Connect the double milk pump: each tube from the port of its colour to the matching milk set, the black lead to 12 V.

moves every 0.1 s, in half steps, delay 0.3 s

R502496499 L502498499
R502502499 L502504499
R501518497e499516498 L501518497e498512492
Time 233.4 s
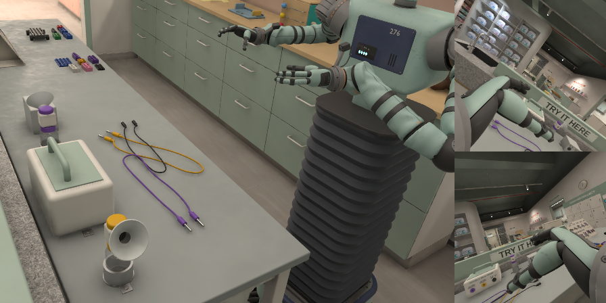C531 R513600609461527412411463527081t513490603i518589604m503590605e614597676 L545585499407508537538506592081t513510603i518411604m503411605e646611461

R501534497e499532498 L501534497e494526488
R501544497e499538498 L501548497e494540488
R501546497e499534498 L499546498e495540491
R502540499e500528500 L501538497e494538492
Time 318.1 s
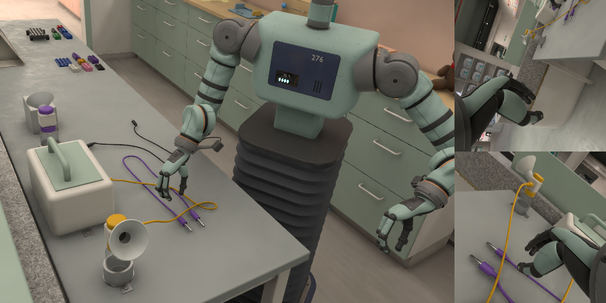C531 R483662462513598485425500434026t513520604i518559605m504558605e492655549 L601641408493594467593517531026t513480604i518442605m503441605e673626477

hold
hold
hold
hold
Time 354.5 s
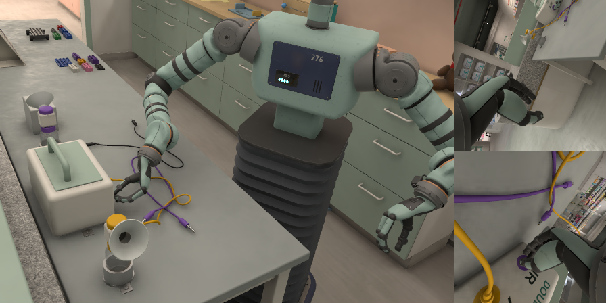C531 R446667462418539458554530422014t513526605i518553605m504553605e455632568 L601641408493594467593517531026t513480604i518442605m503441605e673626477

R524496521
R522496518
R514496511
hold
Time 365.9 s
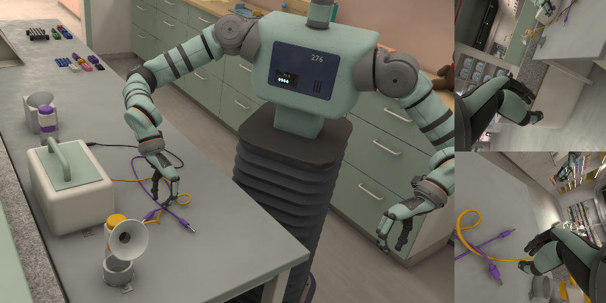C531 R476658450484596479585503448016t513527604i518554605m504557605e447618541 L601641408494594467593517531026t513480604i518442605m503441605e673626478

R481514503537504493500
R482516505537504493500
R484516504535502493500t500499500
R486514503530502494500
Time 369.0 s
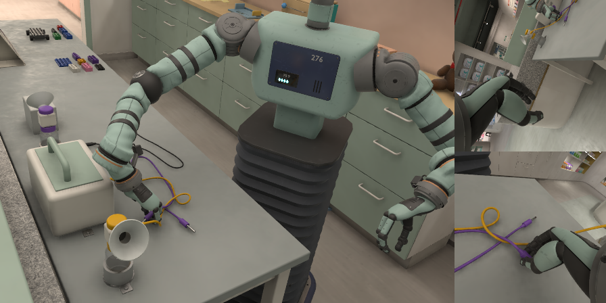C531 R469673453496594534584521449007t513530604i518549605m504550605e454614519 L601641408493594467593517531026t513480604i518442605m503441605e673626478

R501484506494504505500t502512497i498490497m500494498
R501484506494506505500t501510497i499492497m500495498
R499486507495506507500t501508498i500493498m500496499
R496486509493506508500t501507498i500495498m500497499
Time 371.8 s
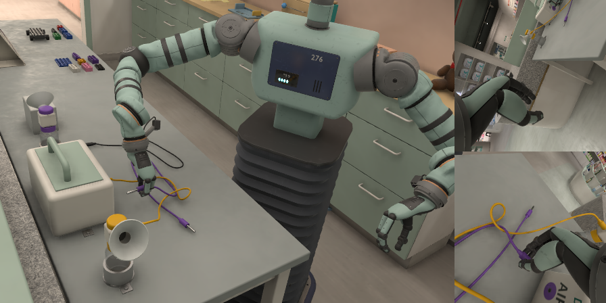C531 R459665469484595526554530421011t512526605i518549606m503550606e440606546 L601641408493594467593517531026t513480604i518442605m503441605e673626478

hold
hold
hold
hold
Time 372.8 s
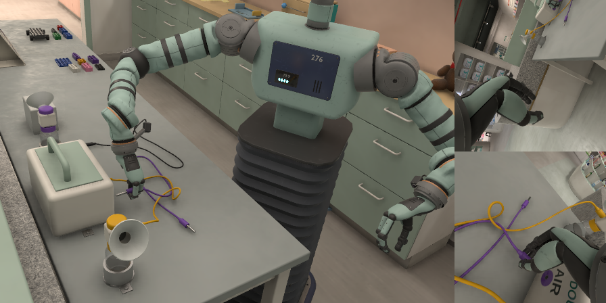C531 R455666467484595527553531421011t512526605i518549606m503550606e440607544 L601641408494594467593517531026t513480604i518442605m503441605e673626478

R489498492
R490496494498498501500
R491496496
R492498497
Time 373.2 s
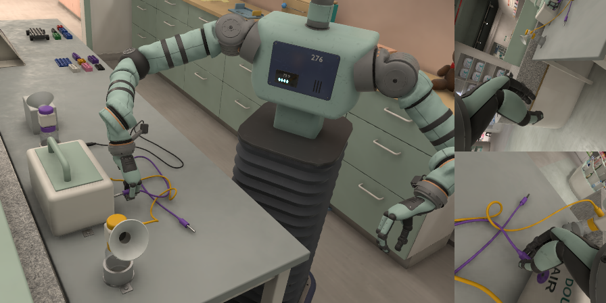C531 R453666465482595525553531421011t512526605i518549606m503550606e441607543 L601641408494594467593517531026t513480604i518442605m503441605e673626478

R492498497
R495496498
hold
hold
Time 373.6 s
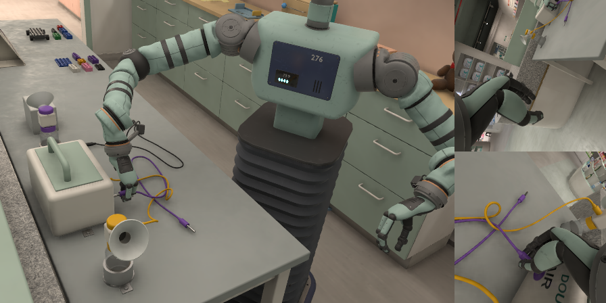C531 R450666463481595524554531422011t512526605i518549606m503550606e441607542 L601641408493594467593517531026t513480604i518442605m503441605e673626478

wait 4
Rt501517494i499490496m500495498
Rt504535483i498478490m500489495
Rt508547466i498468479m501483490
Rt509549461i497465476m501481489
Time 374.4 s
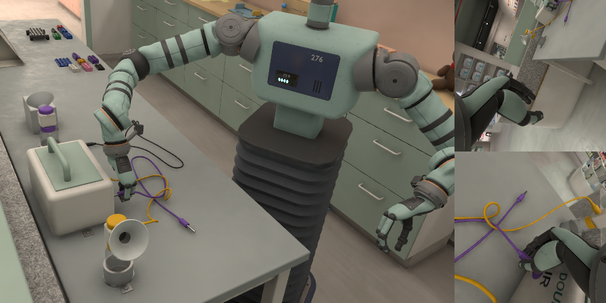C531 R450666463481595524554531422011t512526605i518549606m503550606e441607541 L601641408494594467593517531026t513480604i518442605m503441605e673626478

R498498501500498500500
R494498496501494497500t509547463
R490498494501492497500
R490494489499494498500t506542466m500483490
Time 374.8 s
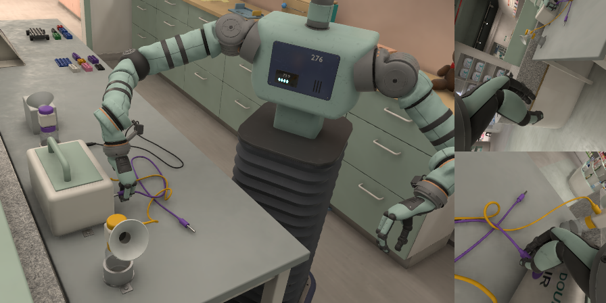C531 R450666463481595524554531422006t513530604i518548606m503549605e441607541 L601641408494594467593517531026t513480604i518442605m503441605e673626478

R487488484500496500500
R484488481500496500500
R484488481
Rt505539467i497470479
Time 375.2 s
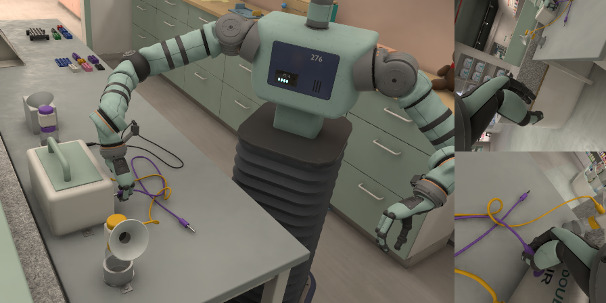C531 R449667464482595524558531425000t516537602i518543604m504543603e442608540 L601640408494594467593517531026t513480604i518442605m503441605e673626477

hold
hold
Ri497468477
hold
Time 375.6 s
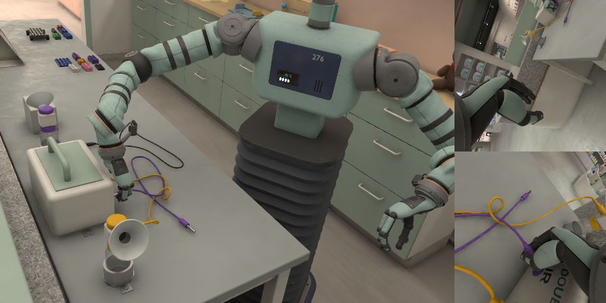C531 R448668463481595525560531426000t518538602i518543604m504542603e442608539 L601640409493594467593518531026t513480604i518442605m503441605e673626477

hold
hold
hold
R497492495
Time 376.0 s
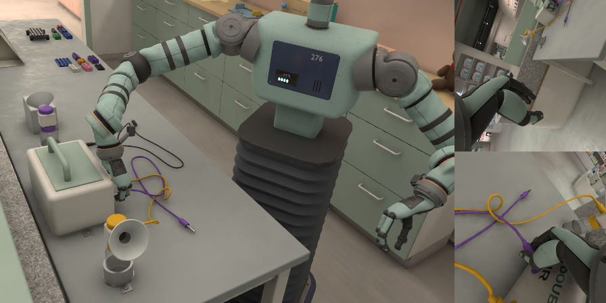C531 R447668463481595524560531426000t522539601i518544604m504538601e442608539 L601640408493594467593518531026t513480604i518442605m503441605e673626477

R499496503500500500500
R499498503500500500500
R499498503
Rm500493496
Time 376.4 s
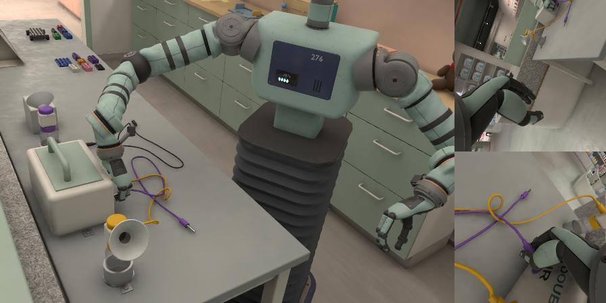C531 R447668463481595524560531427000t522540601i518544604m504538600e442608539 L601641408494594467593517531026t513480604i518442605m503441605e673626477

hold
R499496503
hold
hold
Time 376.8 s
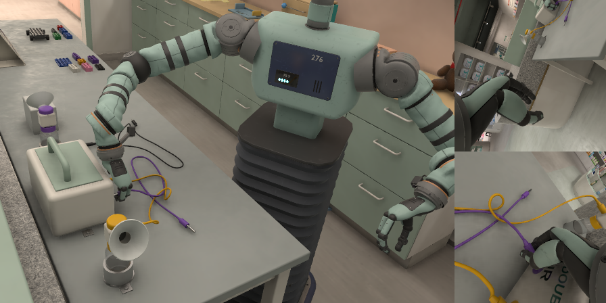C531 R447668463481595524560531426000t522541600i517544604m504537600e442608540 L601641408494594467593517531026t513480604i518442605m503441605e673626478

Rt500529479i498474484m500494497
Rt499511495i499490496m500498499
Rt500499500i500501500m500501500
Ri500501500
Rt500498500i501501500m500502500
Rt499498500i500501500m500502500
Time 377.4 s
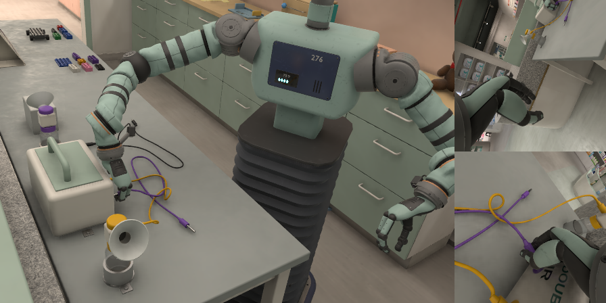C531 R447668463481595524560531426000t522540601i517545605m504538601e442608540 L601641408494594467593517531026t513480604i518442605m503441605e673626478

Rt498493501i500505499m500508501
Rt494486503i500510500m500517503
Rt493486503i500510500m500520503
Rt493489503i500506501m499514503
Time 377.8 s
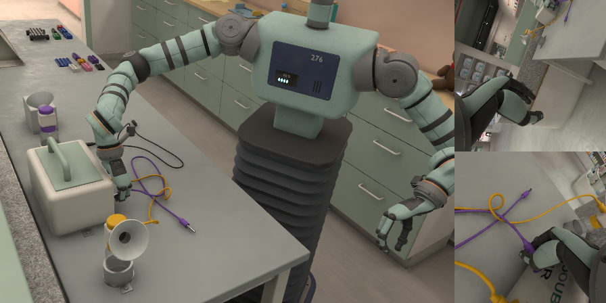C531 R447668463481595524560531426000t523538601i518548605m504540601e442608540 L601641408494594467593517531026t513480604i518442605m503441605e673626478

Rm499504501
Rt497497501m500499501
Rt498498500
hold
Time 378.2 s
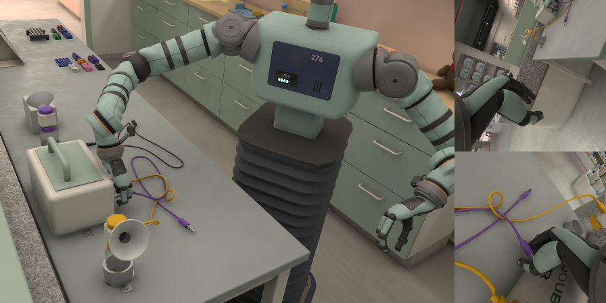C531 R447668464481595524560531426021t516525604i518558605m504559604e442608540 L601641408494594467593517531026t513480604i518442605m503441605e673626478

hold
hold
R502498504497504499500
R504498503495506496500
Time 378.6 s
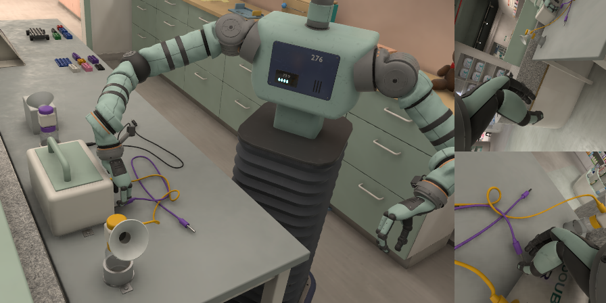C531 R447668463481595524560531426024t513521604i517558606m504558605e442608540 L601641408494594467593517531026t513480604i518442605m503441605e673626478

R504498503495508494500
R505498504494508496500
R505496504494508496500
R505498504495508494500
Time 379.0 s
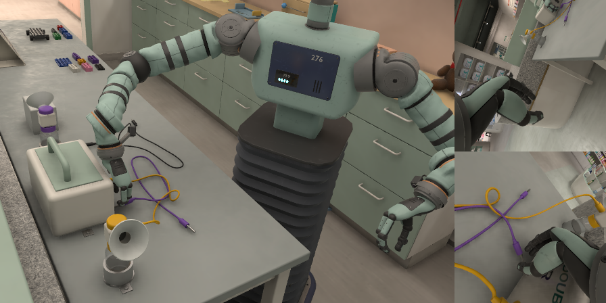C531 R448668463484596523558528424024t513521604i517558606m504558605e442609542 L601641408493594467593517531026t513480604i518442605m503441605e673626478

R504498503495508494500
R504498503493508495500
R505498504494508496500
R505498504495508496500
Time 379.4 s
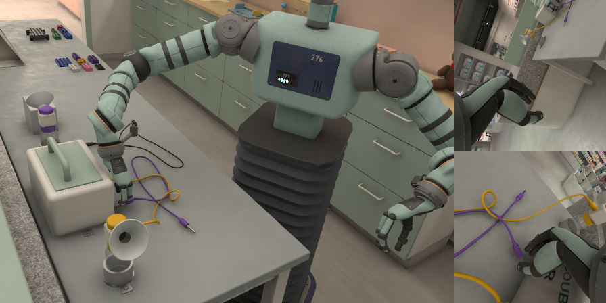C531 R448668464488597520555523420024t513521604i517558606m504558605e441609544 L601641408494594467593517531026t513480604i518442605m503441605e673626478

R504498503495508494500
R504498503493508495500
R505498504494508496500
R505498504495508496500
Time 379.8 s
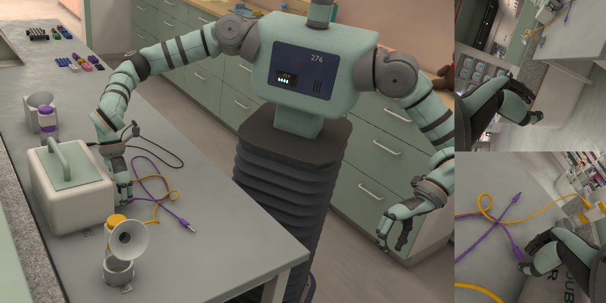C531 R449669464492598516550518415024t513521604i517558606m504558605e441610547 L601641408494594467593517531026t513480604i518442605m503441605e673626478

R504498503495508494500
R504498503493508495500
R505498504494508496500
R505498504495508496500
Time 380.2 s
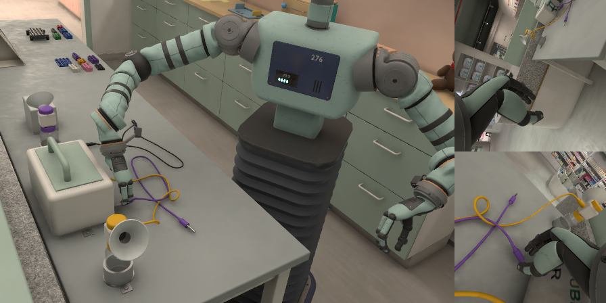C531 R450669464498599512545512411024t513521604i517558606m504558605e441611551 L601641408494594467593517531026t513480604i518442605m503441605e673626478

R505498504495508494500e505514513
R505498504493508495500
R506500504494508496500
R505502502495508496500
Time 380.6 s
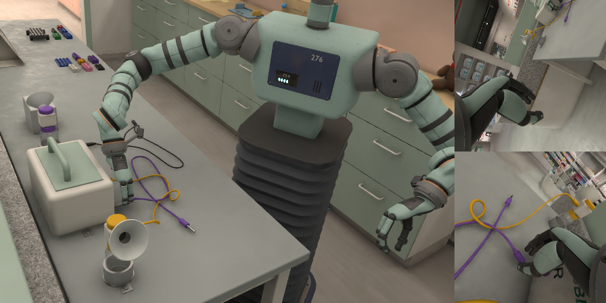C531 R451669465501600508540507409024t513521604i517558606m504558605e441612553 L601641408494594467593517531026t513480604i518442605m503441605e673626478

R504510503495504496500
R501516502496502497500
R501520502
R501518502
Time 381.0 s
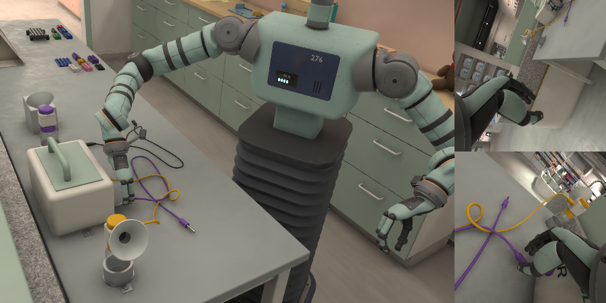C531 R452670465506600503534501406024t513521604i517558606m504558605e443615556 L601641408494594467593517531026t513480604i518442605m503441605e673626477

R501510502
hold
hold
hold
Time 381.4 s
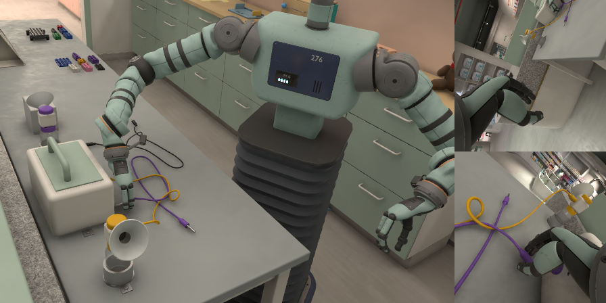C531 R452674465507600502534500406024t513521604i517558606m504558605e444617556 L601641408494594467593517531026t513480604i518442605m503441605e673626477

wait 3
R500490504502492499500
R501482506501486497500
R500486504501490497500
hold
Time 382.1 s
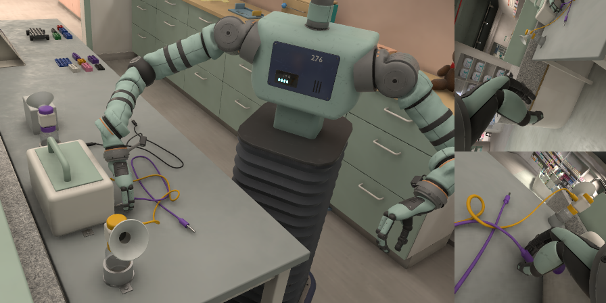C531 R452674465507600502535500406024t513521604i517558606m504558605e444617556 L601641408494594467593517531026t513480604i518442605m503441605e673626477

hold
hold
hold
hold
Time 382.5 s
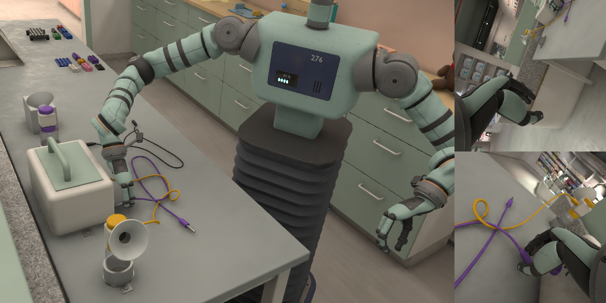C531 R452673465508600504540500408024t513521604i517558606m504558605e443616555 L601641408494594467593517531026t513480604i518442605m503441605e673626477

hold
Rt500505500i500494500m499495500
hold
Ri500494500m500495500
Rt500504500i500496500m500495500
Rt500504500
Rt501510497i500492497m500497498
Rt503529486i499479490m501491495
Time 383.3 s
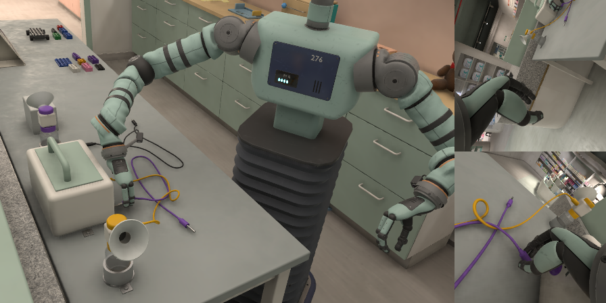C531 R452673465508600504540500408015t513525604i517552606m503553605e443616555 L601641408494594467593517531026t513480604i518442605m503441605e673626477

Rt506540474i498472483m501486492
Rt505535479i498475486m501488494
Rt505533480
R504498503t505531483i498476488m499488495
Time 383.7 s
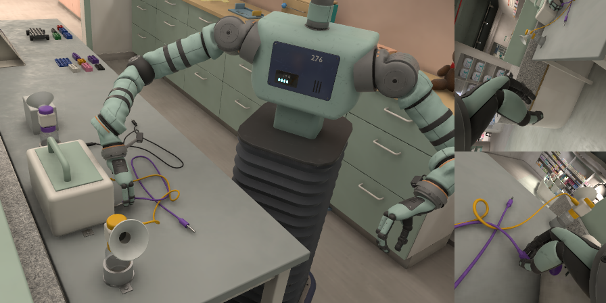C531 R452673465508600504540500408008t513529604i518549605m504550604e443616555 L601641408494594467593517531026t513480604i518442605m503441605e673626477

R507500505501498497500t504527486i498479490m499490496
R508502507502496495500t504523489i498482492m499491496
R508502507502496495500t503518493i499485494m501494498
R510502506503496496500t503514495i499488495m500496498
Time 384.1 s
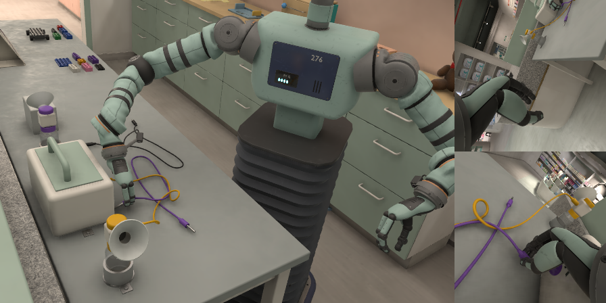C531 R453673466508600504540500409007t512530603i518549605m504550604e443616556 L601641408494594467593517531026t513480604i518442605m503441605e673626477

R510502506503496496500t502511496i498490496m500497499
R508502507502496495500t502510497i499492497m500498500
R508504507m500498500
R511504508501498497500t502516494i499488495m500496499
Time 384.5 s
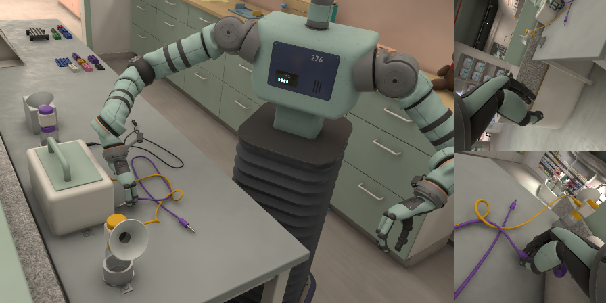C531 R454673467511599506543500410008t513529604i518549605m504550604e443617555 L601641408494594467593517531026t513480604i518442605m503441605e673626477

R512502510t502520492i499486494m500494498
R509500509t503522492i499485494
Rt503524490i500483493m501493497
R502494504501498502500
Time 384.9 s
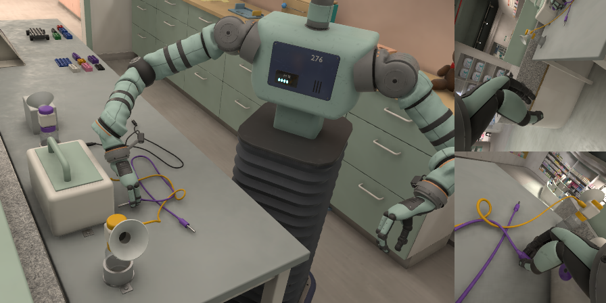C531 R457675468513599507545500411009t513528604i517549605m503550605e444617556 L601641408494594467593517531026t513480604i518442605m503441605e673626477

R500486504504496507500t503521491i499484493
R498478505505494511500t502518493i494489495m500494498
R498472505505494511500t503514495i493493497m499496498
R499468507505494511500t503511497i495494498m499497499
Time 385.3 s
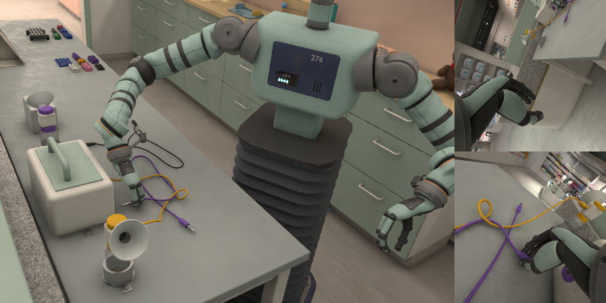C531 R457674469512599508546501411008t513528604i524546605m504550605e443616556 L601641408494594467593517531026t513480604i518442605m503441605e673626477

R497468508506492512500t504508498i498495498
R497470508506492512500t503507498m500498499
R497470508506492512500t502507498i500495498m500499500
R496470506506492512500i499494498
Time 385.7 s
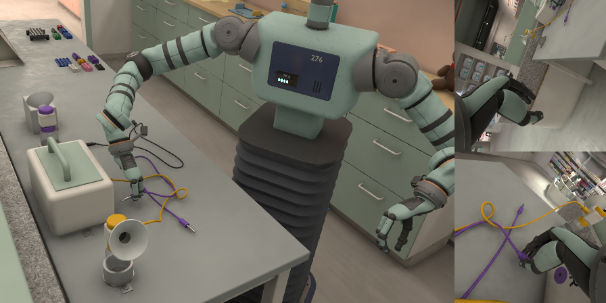C531 R457669470504599512549508413009t512528604i518549605m503550605e441612556 L601641408494594467593517531026t513480604i518442605m503441605e673626477

R498470505505494511500t502511497i499491497
R499472507505494511500t502514495i499489496m500497499
R499476507507494510500
R500480504505496506500t501513496
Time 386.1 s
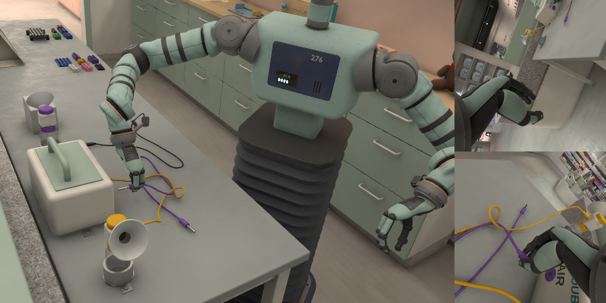C531 R455663471494598516553517417009t514528604i518550606m503549605e439607554 L601641408494594467593517531026t513480604i518442605m503441605e673626477

Rt501512496
hold
Rt501511497i499490497
hold
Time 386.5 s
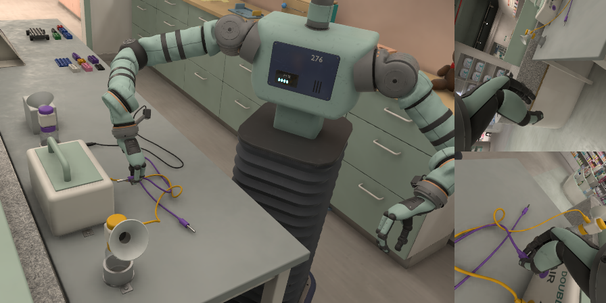C531 R455658472486597520555524420008t514529604i518550606m503549605e438603553 L601641408494594467593517531026t513480604i518442605m503441605e673626477

Rt501510497
Rt501509497i500492497m501499499
Rt500507498i500494498m501500500
Rt500505498
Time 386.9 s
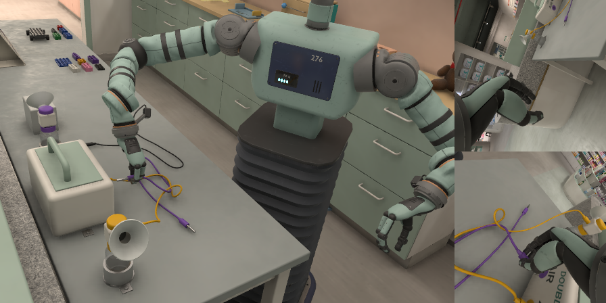C531 R455658472486597520555525420008t514528604i517549606m503549605e438603553 L601641408494594467593517531026t513480604i518442605m503441605e673626477

Rt500505499i500495499m500500501
hold
Rt501507498i500494498m500499500
Rt501506498
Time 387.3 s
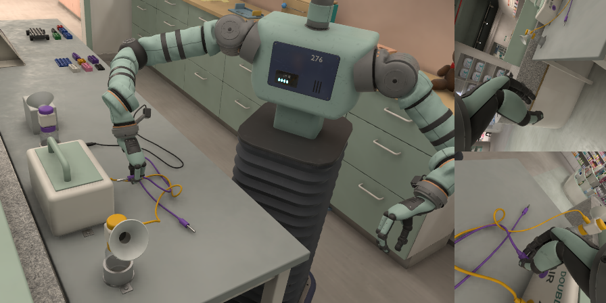C531 R455658472486597520555525420009t513527604i517549606m504549605e438603553 L601641408494594467593517531026t513480604i518442605m503441605e673626477

Rt501505498i500495498m500500499
Rt500504499i500496499
hold
Rt501508498i499494498m500499500
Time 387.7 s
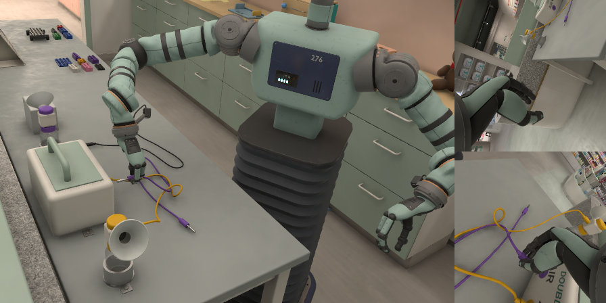C531 R455658472486597520555525420009t513527604i518549606m504549606e438603553 L601641408494594467593517531026t513480604i518442605m503441605e673626477

Rt501512496i499491496m500497499
R504500500499498503500
R515512499501496506500t501510497i500492497
R527524495505494509500t502512497i500491497
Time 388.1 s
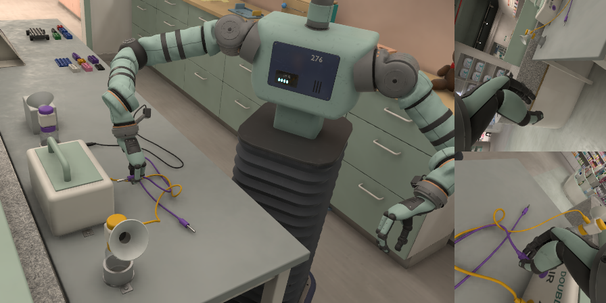C531 R455658472486597520555525420009t513527604i518549606m504549605e438603553 L601641408494594467593517531026t513480604i518442605m503441605e673626477

R523522488505492509500t502515495i499489496m500497499
R511514481502494508500
R492510479t502512496i499490496
R478508482t501509497i500492497m500498499
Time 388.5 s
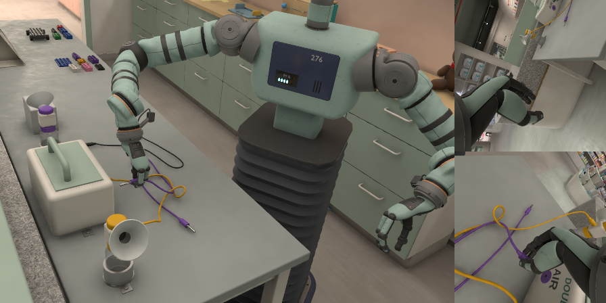C531 R458662471481596522557529423008t513528604i518549606m504549605e439606549 L601641408494594467593517531026t513480604i518442605m503441605e673626477

R483502488t501508498i500493498
R495498498t501507498m500499500
Rt501507498i500494498
Rt501506498
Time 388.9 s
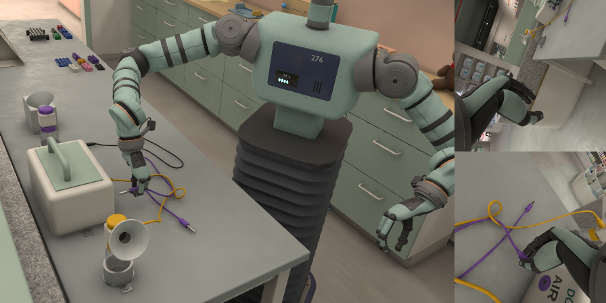C531 R456665467478595522557531424008t513528604i517549606m504549605e440607545 L601641408493594467593517531026t513480604i518442605m503441605e673626477

Rt501505499i500495499m500499500
Rt501504499i500496499
Rt501504499m500500499
Rt501503499
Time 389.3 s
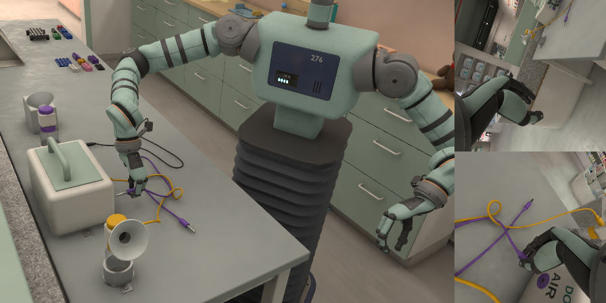C531 R456665467478595522557531424009t513528604i518549606m503549605e440607545 L601641408494594467593517531026t513480604i518442605m503441605e673626478

Ri499497499
hold
Rt501508498i499495498m500498500
R497498499499500503500t501511497i500492497m500497499
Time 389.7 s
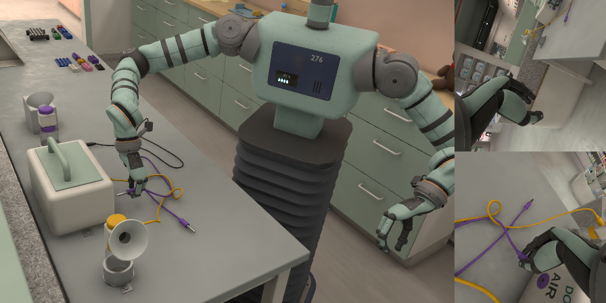C531 R456665467478595522557531424010t513527605i518549606m503549605e440607545 L601641408494594467593517531026t513480604i518442605m503441605e673626477

R494498496496500506500t502514496i500490497m500496499
R492498497495500507500t501512496i500491497m500497499
R492498497496502506500t501510497i499492497m500498499
R492496497496502505500t501507498i499493498m500499500
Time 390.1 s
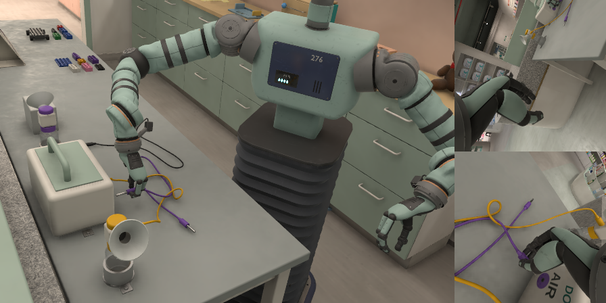C531 R455665466477595521557531424008t513528604i518549606m503548605e440607545 L601641408494594467593517531026t513480604i518442605m503441605e673626477

R491496496496500505500t501506499i499495498
R490498494t501504499m501500500
R490498494t501504499i500496498
R491496496t501503499
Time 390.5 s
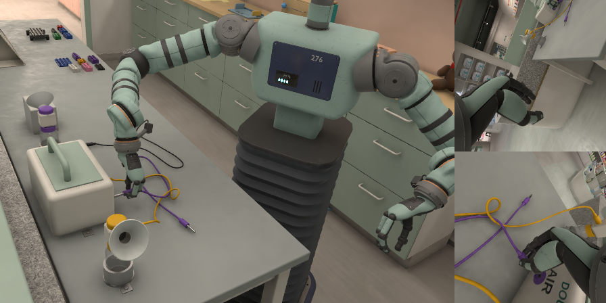C531 R453665465473595519555531422008t513528604i518549606m503548605e440608545 L601641408494594467593517531026t513480604i518442605m503441605e673626477

R491496496i500497499m499500500
R494498496t499500500i500503500m499501500
Ri500504501
hold
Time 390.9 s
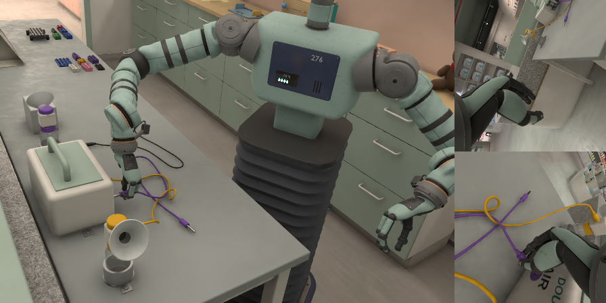C531 R451665464472594518555531422006t514529604i518547605m504548605e441608544 L601641408494594467593517531026t513480604i518442605m503441605e673626477

hold
hold
hold
hold
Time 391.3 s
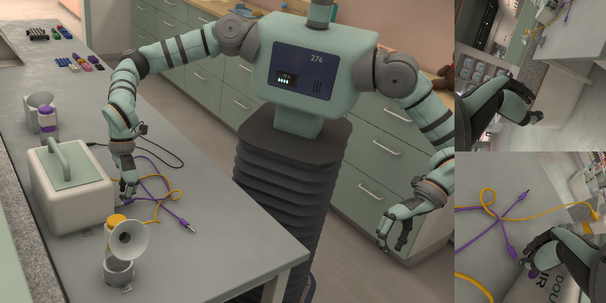C531 R450665463472594518555531422007t513529604i518549605m503549605e441608544 L601641408494594467593517531026t513480604i518442605m503441605e673626477

R510498511
R520498517
R524496517
R522496516
R513498512
hold
